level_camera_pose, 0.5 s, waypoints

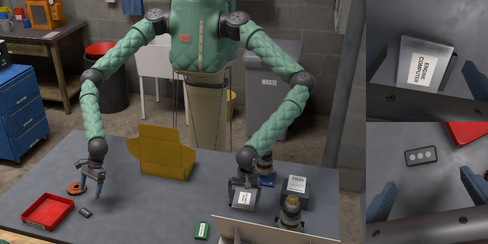R -470 1123 1310, -26 90 -34, -79 -1 61, 92. L 219 1130 1253, -1 100 0, -96 -1 27, 110. Base. Camera 2032, -2 51 86, 100 4 0
R383781577474590466421499561092 L555782563499600500404499527110 B500500500

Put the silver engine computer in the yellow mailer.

R382782569471589465423500564092
